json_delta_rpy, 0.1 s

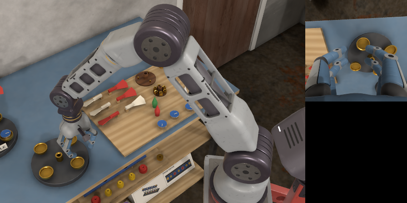R 809 -88 904, -1 1 -100, 71 70 0, 45, tips 18 -30 147, 18 31 147, -18 30 146, -18 -31 147. Camera 484 620 1906, 8 -68 -73, -99 -12 0

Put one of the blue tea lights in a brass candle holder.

{"arm": {"position": {"x": -17.8, "y": -13.1, "z": -1.8}, "rotation": {"roll": 0.3, "pitch": 0.0, "yaw": -5.6}}}
